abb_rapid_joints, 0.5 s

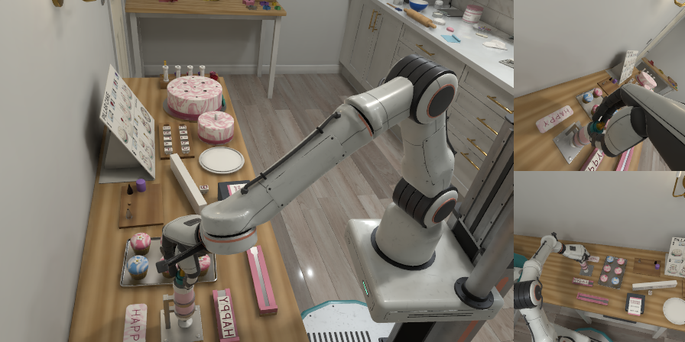R joints -26 22 99 -63 74 89, 635 132 1003, 3 2 -100, 47 -88 0, 24, tips 20 45 176, 34 90 177, 9 92 178, -15 61 79, -31 59 72. Torso joints 541. Base. Camera 579 708 1734, -11 -79 -60, -99 8 8
MoveAbsJ [-25.7,22.0,99.5,-62.9,73.6,89.1], vmax, fine, tool0;
g_MoveTo 24.3;
Set_thumb [20.0,45.4,175.8];
Set_index [33.7,89.9,177.4];
Set_middle [9.0,92.0,177.5];
Set_ring [-14.6,60.8,79.4];
Set_little [-31.2,59.5,72.5];
Set_torso [540.5];
Set_base [0.0,0.0,0.0];

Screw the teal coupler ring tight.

MoveAbsJ [-22.9,41.5,68.8,-65.5,120.4,99.6], vmax, fine, tool0;
g_MoveTo 9.5;
Set_thumb [24.0,62.3,170.8];
Set_index [32.7,84.2,175.8];
Set_middle [8.7,85.5,175.1];
Set_ring [-14.9,61.3,78.9];
Set_little [-30.3,58.9,72.8];
Set_base [0.0,-0.1,0.0];
